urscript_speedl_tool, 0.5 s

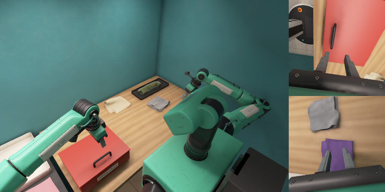R 306 723 951, -39 92 8, 62 20 76, 30. L -177 628 477, 9 99 11, -69 -1 72, 39. Base. Camera 841, 2 61 79, 100 -3 0

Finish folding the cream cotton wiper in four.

speedl(in_tool([0.143, -0.135, 0.027, -0.10, -0.15, -0.63]), a=5) # right
rq_move(178) # right
speedl(in_tool([0.000, 0.001, 0.000, 0.00, 0.00, 0.00]), a=5) # left
rq_move(164) # left
set_base([0.000, 0.000, 0.000])
